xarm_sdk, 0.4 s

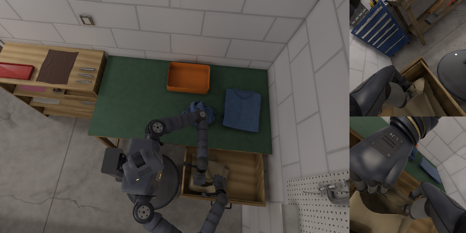R 488 -4 861, 0 8 -100, 2 100 8, 0, tips 17 40 125, 21 53 126, 8 51 126, -13 48 122, -28 48 109. L 358 0 856, 0 16 -99, 2 99 16, 0, tips 14 -34 123, 21 -47 124, 4 -47 125, -13 -47 122, -28 -49 109. Base. Camera 223 -147 2361, -3 36 -93, 99 10 0
right.set_servo_cartesian([488.3, -3.7, 861.4, 175.2, 0.1, 179.1])
right.set_gripper_position(0)
right.move_thumb(16.7, 39.6, 124.6)
right.move_index(21.4, 53.2, 126.5)
right.move_middle(8.2, 51.1, 125.6)
right.move_ring(-12.8, 47.5, 121.9)
right.move_little(-28.0, 48.5, 109.1)
left.set_servo_cartesian([358.3, -0.3, 856.2, 170.7, -0.3, 178.9])
left.set_gripper_position(0)
left.move_thumb(13.8, -34.1, 122.8)
left.move_index(21.0, -46.7, 124.4)
left.move_middle(3.6, -47.1, 125.3)
left.move_ring(-12.9, -47.3, 122.2)
left.move_little(-27.7, -49.3, 108.7)
base.move(0.0, 0.0, 0.0)

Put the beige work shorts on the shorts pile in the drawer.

right.set_servo_cartesian([487.8, 22.7, 843.2, 174.8, -0.1, 179.1])
right.move_thumb(22.2, 83.8, 97.2)
right.move_index(18.5, 25.2, 112.0)
right.move_middle(4.7, 37.8, 118.2)
right.move_ring(-12.7, 47.6, 121.8)
right.move_little(-27.9, 49.2, 109.1)
left.set_servo_cartesian([357.1, 26.1, 836.8, 167.6, -0.3, 178.9])
left.move_thumb(20.8, -72.5, 102.0)
left.move_index(17.6, -24.0, 111.5)
left.move_middle(5.5, -35.0, 118.1)
left.move_ring(-12.8, -48.0, 121.6)
left.move_little(-27.7, -49.2, 108.7)
